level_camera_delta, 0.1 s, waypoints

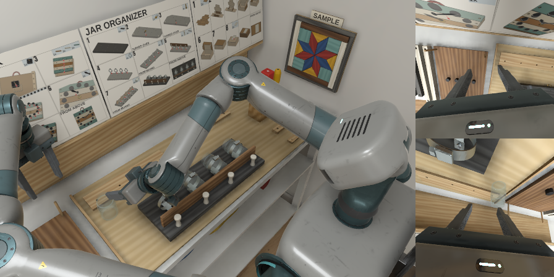R -272 757 596, -65 64 41, -53 0 -85, 74. L -458 682 547, 0 100 0, 51 0 86, 77. Base. Camera 887, 0 68 73, 100 0 0

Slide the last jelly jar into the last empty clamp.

R461498473508497515500 L500500501499501499500 B500500500
